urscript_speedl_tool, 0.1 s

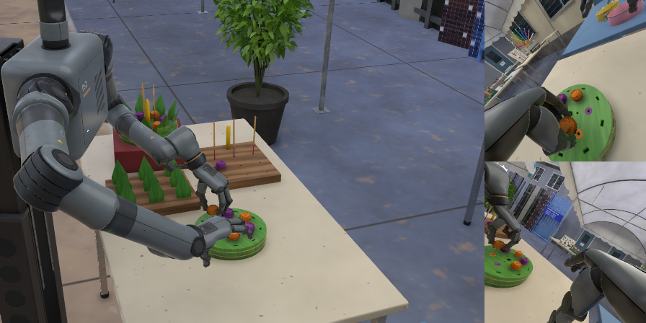R -20 866 1194, 31 87 39, 69 -49 54, 96, tips 17 -13 122, 29 106 123, 6 107 125, -18 107 121. L -59 944 1486, 1 100 0, -93 1 37, 27, tips 17 -25 124, 26 -69 125, 6 -68 125, -13 -42 57. Base. Camera 1038, 1 47 88, 100 -3 0

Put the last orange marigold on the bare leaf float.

speedl(in_tool([0.000, 0.000, 0.000, 0.00, 0.00, 0.00]), a=5) # right
rq_move(0) # right
set_thumb([0.000, 0.000, 0.000]) # right
set_index([0.000, 0.000, 0.000]) # right
set_middle([0.000, 0.000, 0.000]) # right
set_ring([0.000, 0.000, 0.000]) # right
speedl(in_tool([0.000, 0.000, 0.000, 0.00, 0.00, 0.00]), a=5) # left
rq_move(221) # left
set_thumb([0.000, 0.000, 0.000]) # left
set_index([0.000, 0.000, 0.000]) # left
set_middle([0.000, 0.000, 0.000]) # left
set_ring([0.000, 0.000, 0.000]) # left
set_base([0.000, 0.000, 0.00])
